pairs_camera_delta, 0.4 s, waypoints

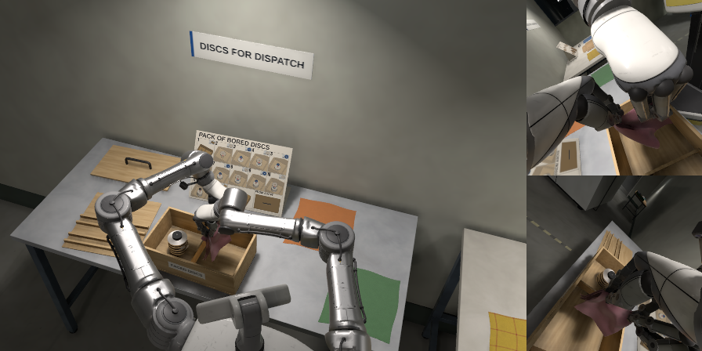R -193 199 1696, 2 65 76, -93 -27 26, 0, tips 17 39 135, 24 54 135, 7 55 137, -11 51 132. L -155 154 1746, -6 81 59, -93 -26 26, 0, tips 18 -48 134, 28 -58 137, 6 -60 132, -11 -54 131. Base. Camera 1539, 2 -73 -68

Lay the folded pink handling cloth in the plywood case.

R: position x=-48 y=+20 z=+41 rotation rx=+0.5 ry=-0.1 rz=+0.2 thumb thumb_x=+4 thumb_y=+33 thumb_z=-14 index index_x=-3 index_y=-15 index_z=-7 middle middle_x=-2 middle_y=-12 middle_z=-7 ring ring_x=+0 ring_y=+0 ring_z=+0 | L: position x=-48 y=+20 z=+40 rotation rx=-0.1 ry=+0.0 rz=+0.0 thumb thumb_x=+3 thumb_y=-27 thumb_z=-13 index index_x=-7 index_y=+21 index_z=-9 middle middle_x=+0 middle_y=+1 middle_z=-1 | base forward=+0 left=+0 turn_left=+0.0
